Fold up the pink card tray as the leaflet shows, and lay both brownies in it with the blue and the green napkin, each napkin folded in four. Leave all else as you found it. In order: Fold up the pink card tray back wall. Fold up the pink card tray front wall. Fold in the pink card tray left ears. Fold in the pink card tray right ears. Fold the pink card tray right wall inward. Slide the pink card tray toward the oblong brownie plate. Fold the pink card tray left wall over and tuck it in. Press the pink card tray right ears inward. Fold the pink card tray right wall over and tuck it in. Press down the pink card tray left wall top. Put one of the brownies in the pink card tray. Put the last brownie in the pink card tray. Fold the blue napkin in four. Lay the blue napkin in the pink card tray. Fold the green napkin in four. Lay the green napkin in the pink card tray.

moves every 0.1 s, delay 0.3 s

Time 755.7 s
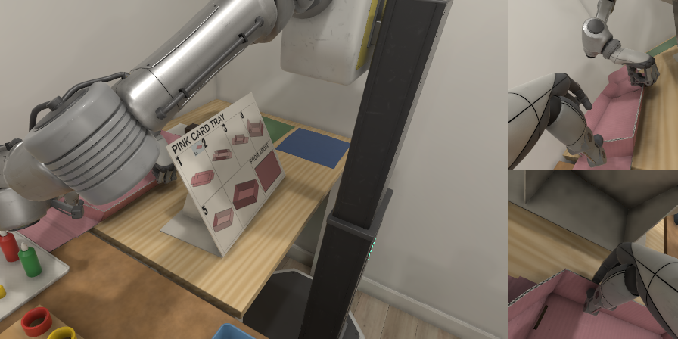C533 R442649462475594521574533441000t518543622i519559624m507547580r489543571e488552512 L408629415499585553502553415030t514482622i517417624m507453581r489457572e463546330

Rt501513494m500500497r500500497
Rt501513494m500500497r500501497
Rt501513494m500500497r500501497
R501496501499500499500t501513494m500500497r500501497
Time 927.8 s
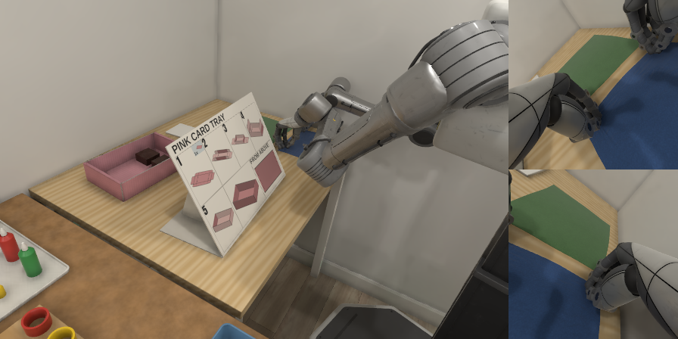C533 R567655574500600500423500563000t519552629i524561633m506561632r489563631e657614507 L545655535500600500567500426000t519449630i524439633m506437633r489437632e552606427

Rt500501502i500498501m500496501r500496500 Lt500500502i500501501m500503501r500506500
Rt500503501i500497501m500496501r500496500 Lt500497501i500503501m500504501r500506500
Rt501504500i500496500m500495500r500495500 Lt501496500m500504500r500506500
Rt501506500i500494500m500494500r500495500 Lt501494500i500505500m500505500
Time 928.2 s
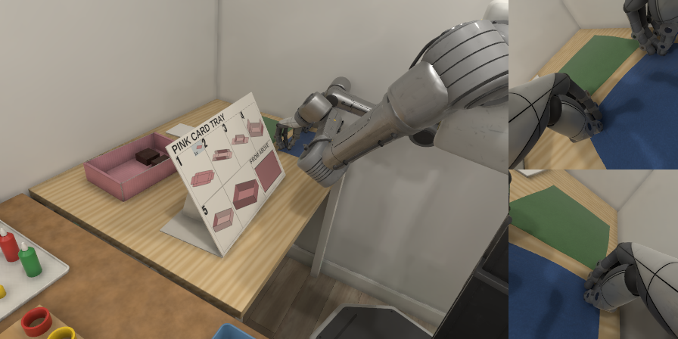C533 R567654574500600500423500563001t517543634i525561635m507561635r489559631e657614507 L545654535500600500567500426002t517457634i525439635m506438635r489442632e552606427

Ri500494500m500494500r500495500 Li500506500m500505500
Ri500494498r500497500 Li500506499m500505500
Rt502516494i498490496m500495497 Lt501495499
Rt504529488i496485494m499492495 Lt502482494i498509497m500504498
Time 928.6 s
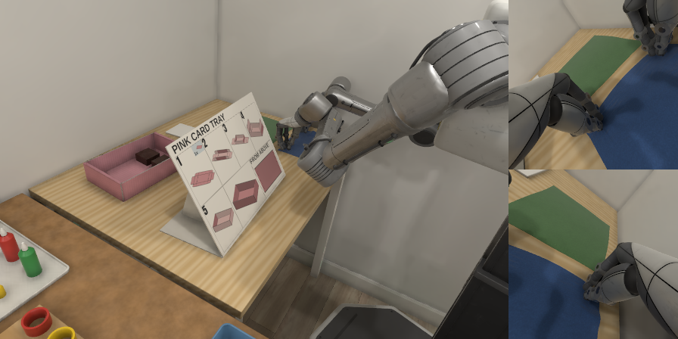C533 R567654574500600500423500563000t518546636i525557636m507555636r489553631e657614507 L545654535500600500567500426000t518455636i525443636m506443636r489449632e552606427

Rt505537482i494480491m499491494 Lt504469487i496516493m499507495
Rt504535483 Lt505462482i495520491m499509495
Rt504534483 Lt504464483
Rt504534484 Lt504466483
